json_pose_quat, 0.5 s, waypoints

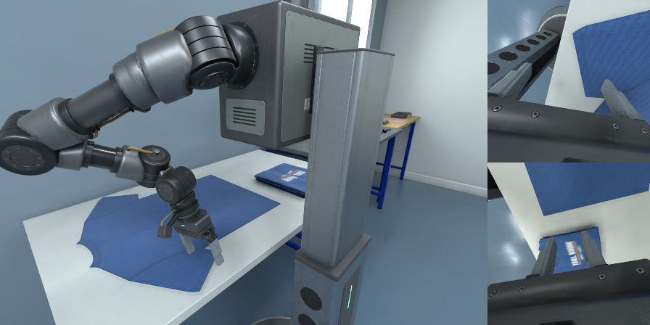R 370 -200 383, 0 0 -100, 100 0 0, 39. L 126 253 84, -20 -18 -96, 97 7 -21, 110. Base. Camera -339 569 531, 66 -67 -33, -71 -70 -1
{"right": {"position": [0.370, -0.200, 0.383], "rotation": [0.000, 0.707, 0.707, 0.001], "gripper": 0.039}, "left": {"position": [0.126, 0.253, 0.084], "rotation": [0.012, -0.668, -0.732, 0.133], "gripper": 0.110}, "base": [0.000, 0.000, 0.000]}

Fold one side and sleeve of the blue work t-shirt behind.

{"left": {"position": [0.200, 0.286, 0.087], "rotation": [-0.002, -0.708, -0.706, -0.001]}}
